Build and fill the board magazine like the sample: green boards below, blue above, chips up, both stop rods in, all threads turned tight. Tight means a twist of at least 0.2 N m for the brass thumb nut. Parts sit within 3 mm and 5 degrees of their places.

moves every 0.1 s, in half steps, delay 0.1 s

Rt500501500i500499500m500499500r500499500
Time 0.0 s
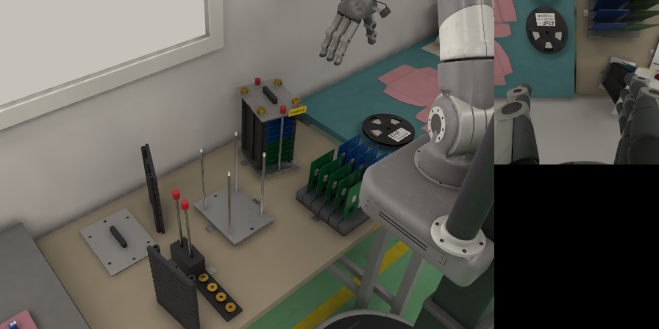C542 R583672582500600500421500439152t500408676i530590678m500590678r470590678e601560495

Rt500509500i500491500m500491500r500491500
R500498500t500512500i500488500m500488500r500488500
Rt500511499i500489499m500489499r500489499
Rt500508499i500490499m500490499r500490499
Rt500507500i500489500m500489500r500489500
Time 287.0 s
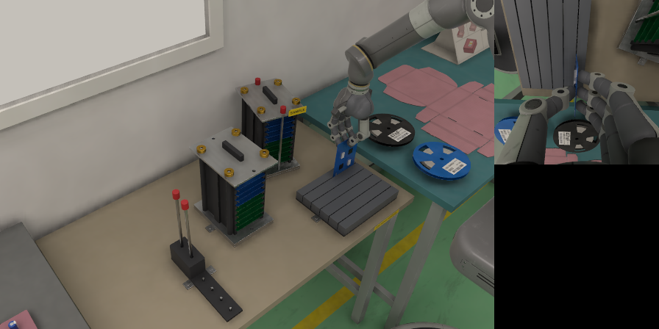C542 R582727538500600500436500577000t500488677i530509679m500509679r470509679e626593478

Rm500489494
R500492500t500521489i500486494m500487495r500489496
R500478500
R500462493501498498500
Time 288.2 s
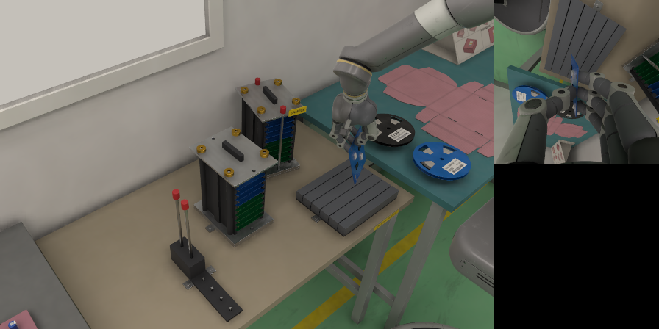C542 R579706509521594526411507545000t500489675i530507678m500508678r470509678e625576447

R477474389530448464500
R475478393531444463500
R471482395532444461500
R470490401534444462500
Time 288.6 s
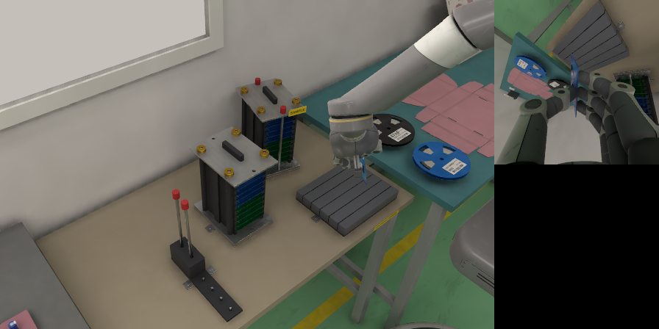C542 R575700486527578556404525510000t500489675i530507678m500508678r470509678e623574432

R467496409534444462500
R465502417534444462500
R462508427536444463500
R460514433536444463500
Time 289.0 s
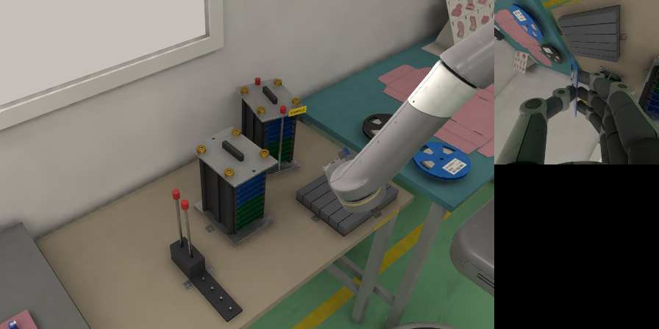C542 R567697466515554583417553481000t500489675i530507678m500508678r470509678e611578420

R459518439535444465500
R459522448535444465500
R455526458536444463500
R451534465537444461500e452560435
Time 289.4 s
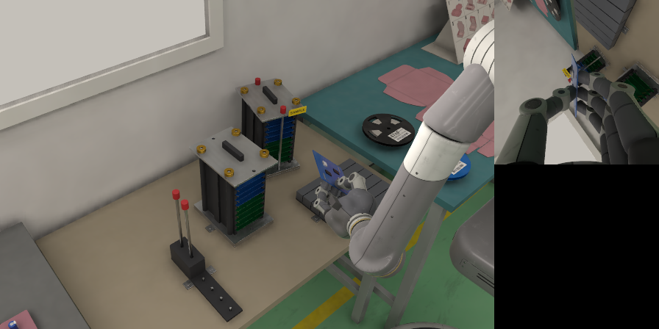C542 R557700453488529595447579469000t500489675i530507678m500508678r470509678e598588405

R449538472536446463500
R448540481536446463500
R447540483536446463500
R452536491529456471500
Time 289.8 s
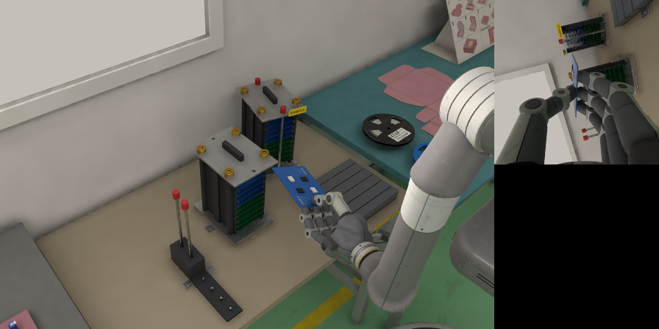C542 R545708446455512588485597479000t500489675i530507678m500508678r470509678e589602391

R462526506518470481500
R473516514509484489500
R484506516503494495500
R493502512
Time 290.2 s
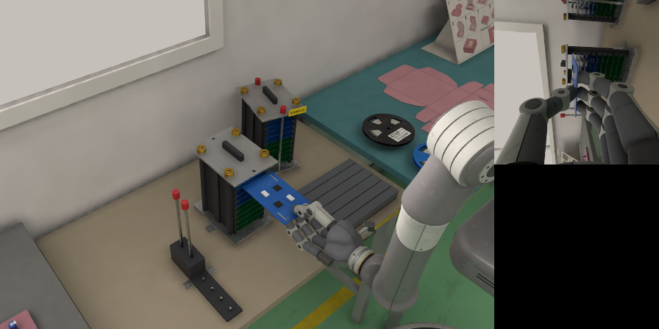C542 R536714446436508576505600494000t500489675i530507678m500508678r470509678e585610385

hold
R501500503
hold
hold
R499498509497500501500
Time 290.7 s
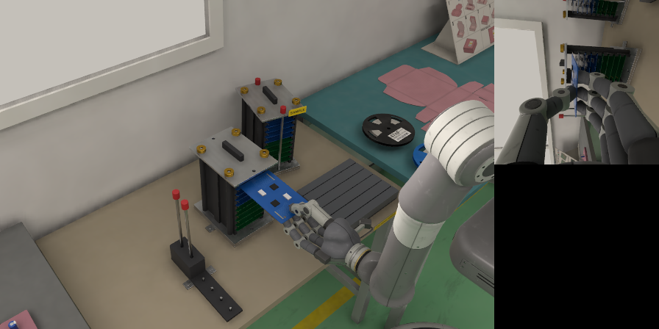C542 R534714447436509576506600494000t500489675i530507678m500508678r470509678e585610386

R499498513496502502500
R496498514496502502500
R492500509
R493500508
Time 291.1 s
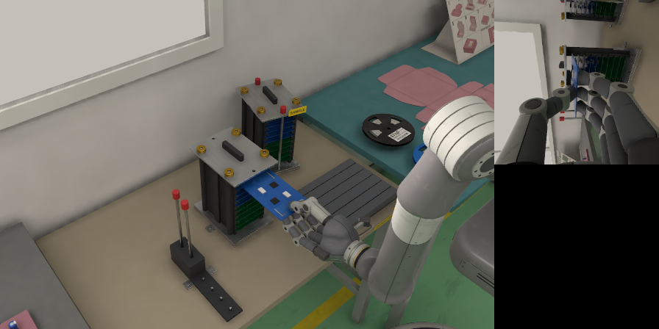C542 R534714449436510576505600492000t500489675i530507678m500508678r470509678e585609388

R493500508
R492500509i500488495m500487494r500488494
R493500508
R497498505
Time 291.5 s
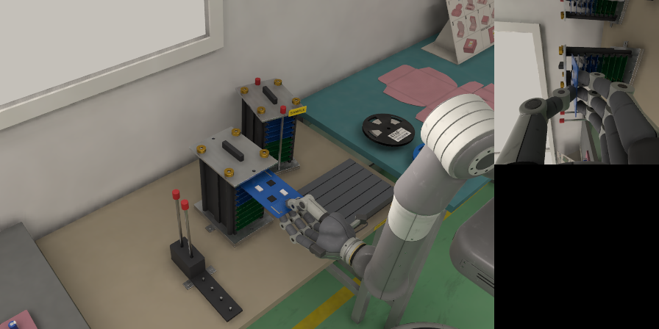C542 R532714451436510576505600491000t500489675i530507678m500508678r470508678e584609389

hold
hold
hold
R493500508
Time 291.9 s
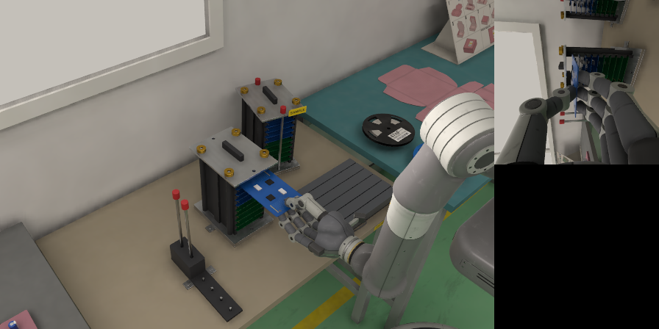C542 R532714452436510576505599491000t500489675i530508678m500508678r470508678e584609390

R484500519
R474500533
R466500543
R459500550
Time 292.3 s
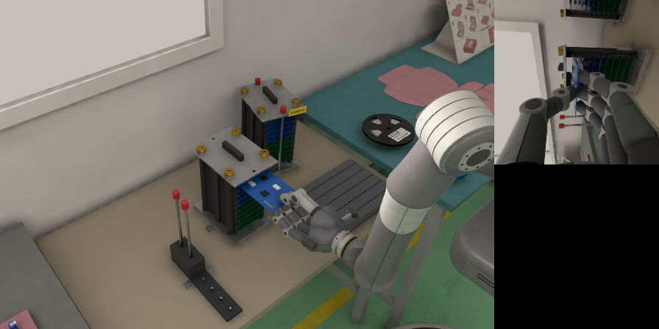C542 R527714457436510576505600491000t500489675i530508678m500508678r470508678e583610392

R455500553i500487494r500489496e484506539
R460500548
R470500540
R480498526
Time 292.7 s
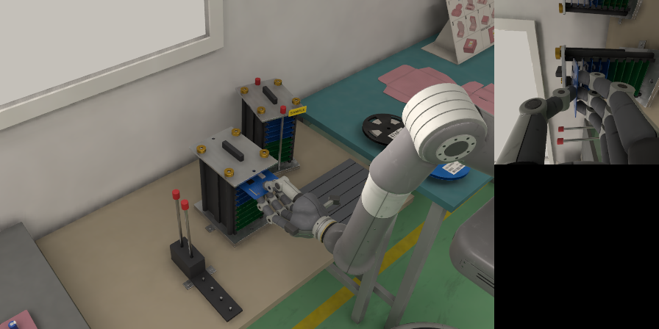C542 R518714468436510576505600491000t500489675i530508678m500508678r470508678e579611399

R489498515t500516493i500490496m500490496r500492497
Rt500506498i500497499m500497499r500497499
Rt500499500i500501500m500501500r500501500
R502500501t500498500i500502500m500502500r500502500
Rt500497500i500503500m500503500r500503500
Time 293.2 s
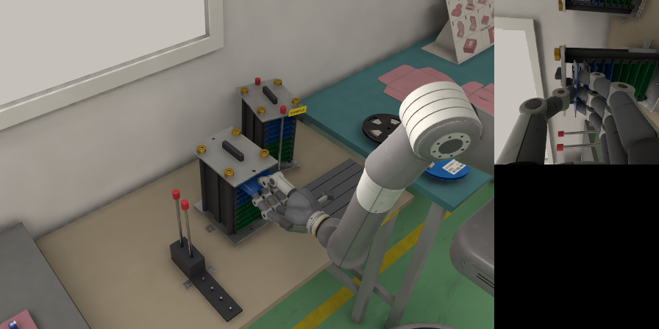C542 R516714470436510576505600491000t500488676i530509679m500509679r470509678e578612402

Rt500496499i500504499m500504499r500504499
Rt500488499i500512499m500512499r500512499
Rt500489500i500512500m500512500r500511500
Rm500509500
